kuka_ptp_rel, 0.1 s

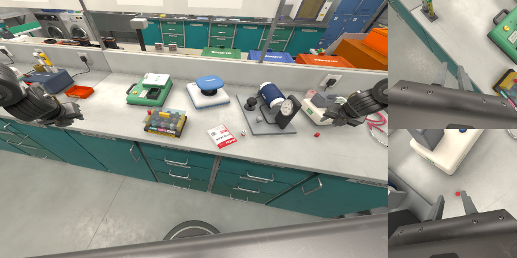R joints 112 78 -119 91 -64 -21 -38, 508 -685 117, 38 -35 -86, -68 -73 0, 41. L joints 113 59 -113 114 -71 -26 -18, 578 445 176, 56 20 -80, 34 -94 0, 26. Torso joints 764. Base. Camera 128 -8 577, 65 -6 -76, -10 -100 0

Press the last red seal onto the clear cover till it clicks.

R: PTP_REL {A1 -1.84, A2 -0.36, A3 -0.47, A4 -1.19, A5 2.29, A6 0.17, A7 -0.42}
L: PTP_REL {A1 -0.04, A2 -0.02, A3 -0.01, A4 -0.08, A5 0.05, A6 0.01, A7 -0.06}
